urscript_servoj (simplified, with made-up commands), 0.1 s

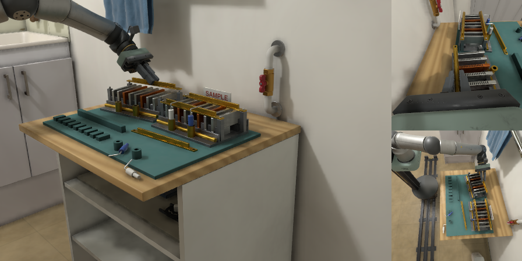R joints -146 -74 -125 66 -110 84 -66, 724 -269 99, 14 -78 -61, -98 -18 0, 12. Torso joints 455. Base. Camera -59 -1367 400, 62 71 -34, 75 -66 -2
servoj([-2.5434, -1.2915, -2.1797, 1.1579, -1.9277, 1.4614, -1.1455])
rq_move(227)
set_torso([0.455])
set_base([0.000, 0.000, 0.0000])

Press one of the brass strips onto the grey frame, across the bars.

servoj([-2.5442, -1.3001, -2.1840, 1.1549, -1.9330, 1.4561, -1.1402])
rq_move(254)
